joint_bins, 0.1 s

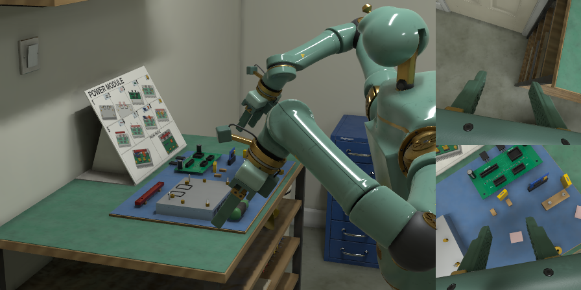R joints 14 118 2 131 -125 79 63, 471 -434 167, 43 -32 -84, -59 -81 1, 48. L joints 77 74 -34 123 -134 110 -5, 517 346 209, 53 -12 -84, -21 -98 0, 60. Torso joints 197. Camera 491 1568 702, 3 -96 -29, -100 -3 1

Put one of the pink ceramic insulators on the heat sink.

138 127 123 132 127 131 126 111 130 131 130 131 130 128 129 138 121
